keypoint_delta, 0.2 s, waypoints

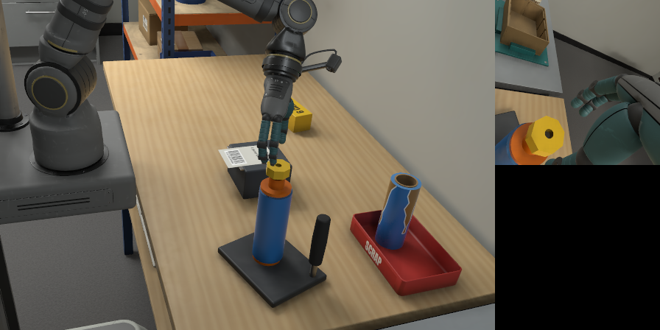R 84 456 773, 6 100 -3, -37 0 -93, 60, tips 12 4 104, 21 76 105, 6 76 105. Base. Camera 707, 4 54 84, 100 -8 0

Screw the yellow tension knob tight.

R429479533573487481540484451t501485499i499512499m499514500 B501500500
